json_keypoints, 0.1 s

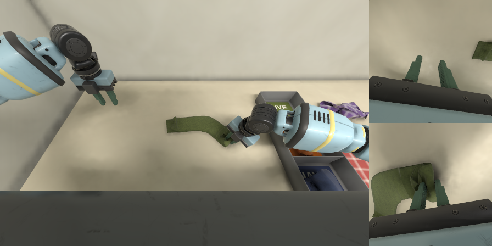R 461 -206 820, 19 17 -97, -73 -63 -25, 20. L 531 287 984, 1 0 -100, 1 -100 0, 36. Base. Head 0 54. Camera 165 0 1348, 59 0 -81, 0 -100 0
{"right": {"points": [438.1, -225.7, 935.9, 475.7, -193.3, 824.8, 446.4, -218.3, 814.7]}, "left": {"points": [530.3, 286.4, 1103.7, 531.4, 258.9, 983.5, 531.0, 315.1, 983.8]}, "base": [0.0, 0.0, 0.000], "head": [0.001, 0.940]}

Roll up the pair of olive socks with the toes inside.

{"right": {"points": [440.1, -224.8, 934.9, 476.2, -193.3, 823.3, 449.1, -216.6, 814.1]}, "base": [0.0, -0.1, 0.000]}
